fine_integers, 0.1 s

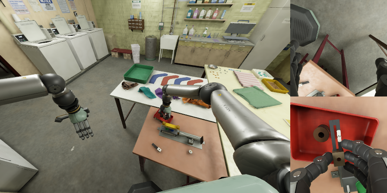R 618 -268 927, -3 -4 -100, -53 -85 5, 16, tips 0 -18 145, 23 13 146, 0 16 147, -23 15 146. L 497 284 1132, 1 -1 -100, 97 26 1, 126, tips 0 76 145, 23 -74 147, 0 -74 147, -23 -74 147. Base. Camera 138 -13 1657, 72 -12 -69, -16 -99 0
61805,-26785,92704,29757,-8494,-213,1639,0,-1796,14488,2303,1315,14629,0,1613,14680,-2303,1486,14604,49699,28393,113245,19097,24823,12,12610,0,7574,14486,2303,-7408,14653,0,-7408,14653,-2303,-7408,14653,0,0,0

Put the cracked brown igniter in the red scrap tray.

61874,-26635,91407,29754,-8490,-218,160,0,-1414,14349,2303,1213,14580,0,1176,14531,-2303,1417,14574,49716,28417,113234,19095,24823,25,12610,0,7576,14485,2303,-7410,14652,0,-7410,14652,-2303,-7410,14652,3,0,-2
